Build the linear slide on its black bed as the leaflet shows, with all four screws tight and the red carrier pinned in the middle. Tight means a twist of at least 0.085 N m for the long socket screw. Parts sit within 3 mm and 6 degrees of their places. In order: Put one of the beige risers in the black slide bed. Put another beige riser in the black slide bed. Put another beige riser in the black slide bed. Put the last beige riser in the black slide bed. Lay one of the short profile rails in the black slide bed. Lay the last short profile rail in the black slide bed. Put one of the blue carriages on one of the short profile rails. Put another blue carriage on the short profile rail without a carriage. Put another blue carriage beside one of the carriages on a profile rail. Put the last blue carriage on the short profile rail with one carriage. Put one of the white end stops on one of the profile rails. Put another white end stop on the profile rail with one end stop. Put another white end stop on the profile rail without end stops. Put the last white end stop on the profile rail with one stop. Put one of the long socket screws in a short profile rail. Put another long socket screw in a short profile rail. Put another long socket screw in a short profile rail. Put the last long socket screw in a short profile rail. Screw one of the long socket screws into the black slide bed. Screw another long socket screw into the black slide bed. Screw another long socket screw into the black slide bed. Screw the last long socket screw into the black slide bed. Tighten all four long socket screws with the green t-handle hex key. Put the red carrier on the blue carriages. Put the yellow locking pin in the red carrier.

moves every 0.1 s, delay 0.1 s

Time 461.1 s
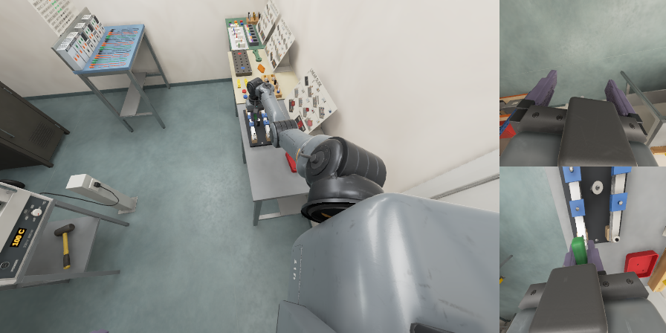C560 R505683440500600500598500521020e529618356 L378677192500600500523500597094e465637181 E423560

hold
hold
B501497500
B505488500
B510475500
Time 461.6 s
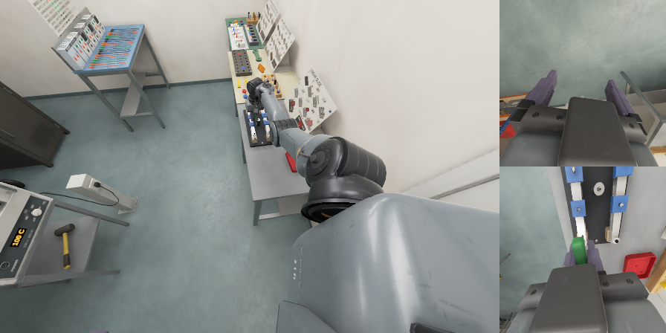C560 R504684441500600500597500522020e528618358 L378677192500600500523500597094e464637183 E423560

B514463500
R500497503 B518454501
B521447501
B522444500
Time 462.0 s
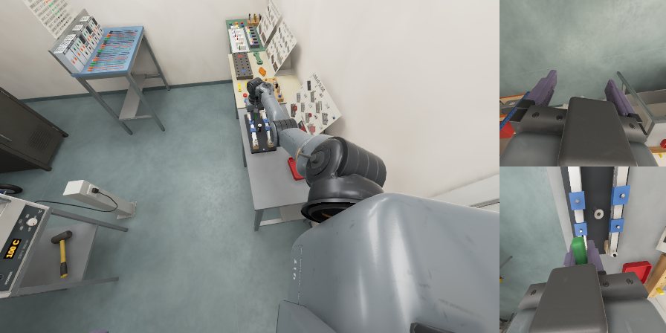C560 R505685443500600500597500524020e531619359 L384679192500600500521500598094e470639183 E423560

B521444500
B520448500
B518455501
B514465501
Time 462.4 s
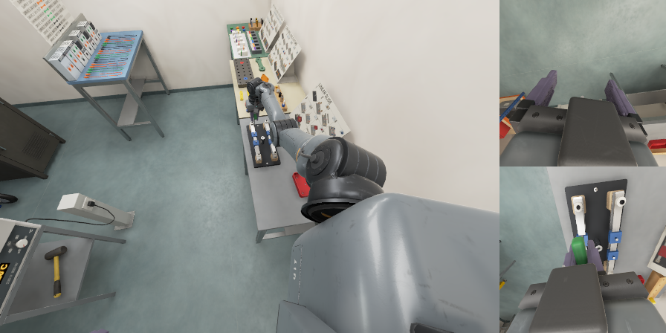C560 R508685441500600500597500523020e533619356 L385679191500600500522500598094e471639181 E423560

B509476500
B504489500
hold
hold
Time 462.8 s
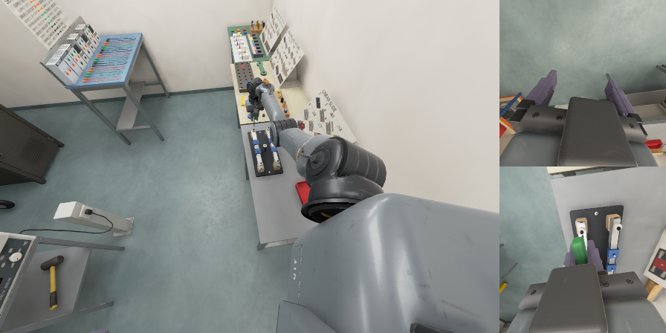C560 R506685438500600500597500524020e533620353 L386679187500600500520500598094e472639177 E423560

hold
hold
hold
hold
